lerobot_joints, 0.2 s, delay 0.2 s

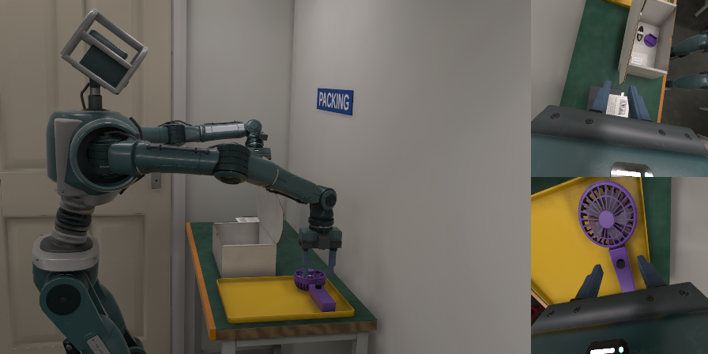R joints 92 30 -121 52 -69 67 -64, 598 -304 81, 0 1 -100, 99 -16 -1, 62. L joints 86 34 -77 44 115 -94 -86, 597 246 239, -9 -56 -82, -99 14 1, 30. Torso joints 424. Base. Camera -26 -1606 594, 33 93 -17, 94 -33 3
{"right_j1.pos": 91.7, "right_j2.pos": 30.4, "right_j3.pos": -121.1, "right_j4.pos": 52.3, "right_j5.pos": -68.5, "right_j6.pos": 67.5, "right_j7.pos": -63.7, "right_grip.pos": 56, "left_j1.pos": 86.1, "left_j2.pos": 34.5, "left_j3.pos": -76.7, "left_j4.pos": 43.8, "left_j5.pos": 114.6, "left_j6.pos": -94.5, "left_j7.pos": -86.2, "left_grip.pos": 28, "t1.pos": 424.4, "forward.pos": 0.0, "left.pos": 0.0, "turn_left.pos": 0.0}

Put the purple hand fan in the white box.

{"right_j1.pos": 88.2, "right_j2.pos": 28.6, "right_j3.pos": -120.6, "right_j4.pos": 48.8, "right_j5.pos": -68.6, "right_j6.pos": 65.7, "right_j7.pos": -65.9, "right_grip.pos": 56, "left_j1.pos": 86.1, "left_j2.pos": 34.5, "left_j3.pos": -76.7, "left_j4.pos": 43.9, "left_j5.pos": 114.6, "left_j6.pos": -94.5, "left_j7.pos": -86.1, "left_grip.pos": 28, "t1.pos": 424.4, "forward.pos": -0.1, "left.pos": 0.0, "turn_left.pos": 0.0}
